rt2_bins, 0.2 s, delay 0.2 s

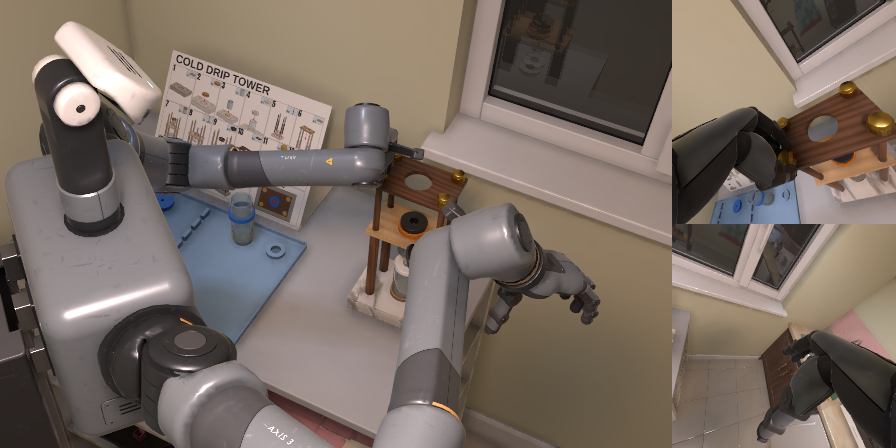R 542 -223 1396, 0 0 -100, 100 0 0, 96, tips 17 -13 122, 29 106 123, 6 107 125, -18 107 121. L 597 306 1161, 0 1 -100, -60 -80 -1, 19, tips 17 -28 123, 25 -65 124, 6 -61 125, -13 -40 66. Base. Camera -14 -780 2315, 30 62 -72, 91 -40 3

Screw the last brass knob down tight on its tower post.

0 128 128 128 128 128 128 0 128 128 128 128 128 128 128 128 128 128 128 128 128 128 128 128 129 49 250 128 126 127 128 129 127 128 129 127 128 128 127 128 128 128
